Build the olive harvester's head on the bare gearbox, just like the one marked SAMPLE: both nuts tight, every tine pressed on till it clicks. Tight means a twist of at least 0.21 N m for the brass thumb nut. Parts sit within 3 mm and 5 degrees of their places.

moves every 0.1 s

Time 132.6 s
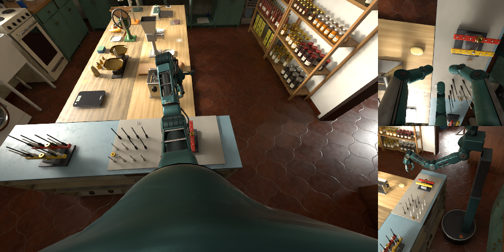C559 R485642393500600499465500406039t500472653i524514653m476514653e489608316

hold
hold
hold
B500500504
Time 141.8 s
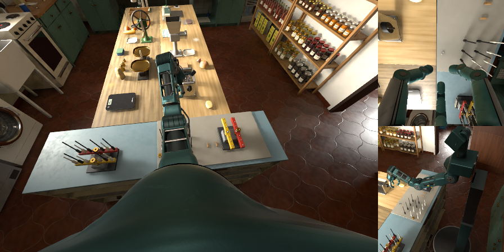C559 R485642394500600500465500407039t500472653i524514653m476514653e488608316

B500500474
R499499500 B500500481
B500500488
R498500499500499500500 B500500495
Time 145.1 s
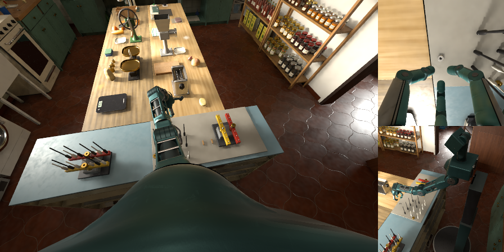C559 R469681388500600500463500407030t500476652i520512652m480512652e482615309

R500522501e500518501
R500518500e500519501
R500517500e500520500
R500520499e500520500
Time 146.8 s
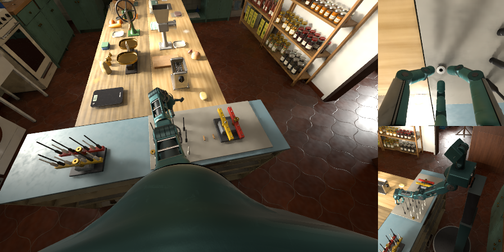C559 R469684388500600500462500407030t500476652i520512652m480512652e481615310

R499511500
R499508500
R500505500
hold
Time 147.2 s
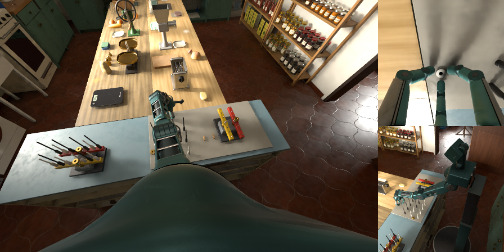C559 R469688388500600500463500407030t500476652i520512652m480512652e481613311

hold
hold
R500502500t500505500i496498500m504498500
R500503500
Rt500505500m504498500
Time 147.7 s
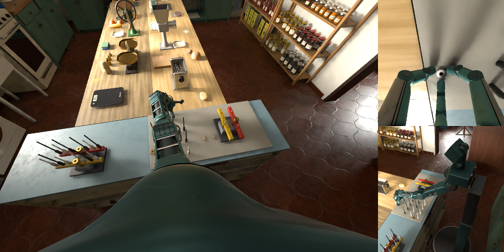C559 R469688389500600500463500407025t500480652i519511652m481511652e481613311

Rt500505500i496498500m504497500
R500503500t500505500i496498500m504498500
Rt500505500i496498500m504498500
Rt500505500i496498500m504498500
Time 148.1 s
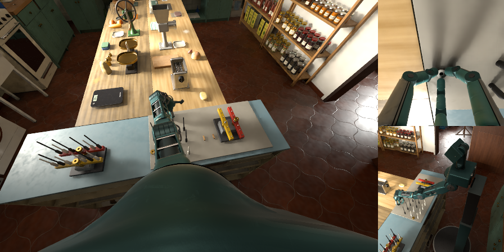C559 R469688389500600500463500407017t500485653i515509652m485509653e481613311

Rt500501500i499500500m501499500
Rt500503498i495497497m505497497
Rt500505497i493496496m507496496
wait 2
R500502499
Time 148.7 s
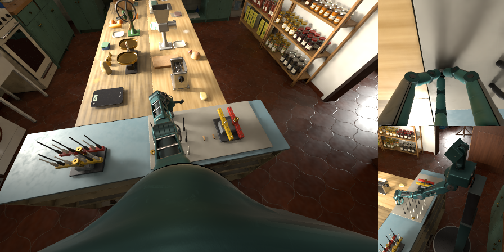C559 R469688389500600501463501407009t500490650i513507651m488507651e481613311

R500500499
R500498499
R501495500
R501489500
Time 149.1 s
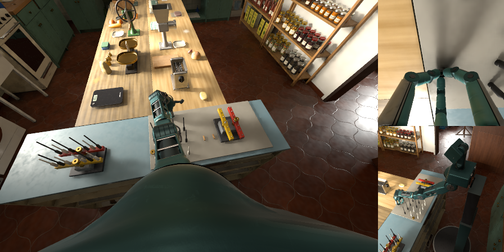C559 R469687388500600500463500407009t500489651i512507651m488507651e481614310

R503482499500502500500
R508474497500504500500
R515468495499505500500
R526469492499507500500
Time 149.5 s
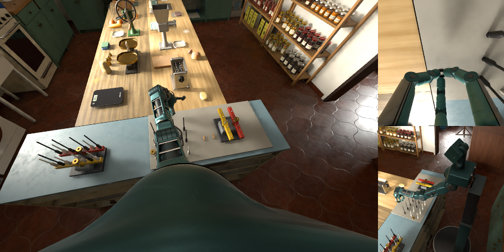C559 R473676387500600500458500409009t500489651i512507651m488507651e483618307

R536472490500510500500
R544478487500512500500
R547483486499513500500
R548488485499513500500
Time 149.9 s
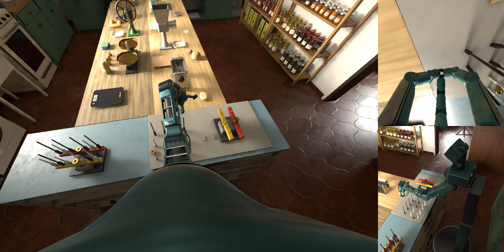C559 R490666382500600501444500417009t500489651i512507651m488507651e491623304

R548490486499514499500
R549492486499514499500
R549492486499514500500
R549493485499514500500
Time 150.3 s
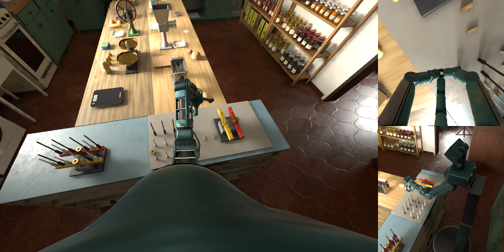C559 R511662376500600500428500431009t500489651i512507651m488507651e500626301

R549493485500514499500
R549493485500514499500
R549493485500513500500
R549493486499512500500
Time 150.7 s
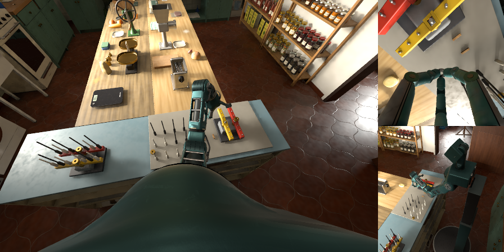C559 R532659369500600500415500447009t500489651i512507651m488507651e509627300

R548494486499510500500
R543496487500508499500
R537499489500507499500
R526504492
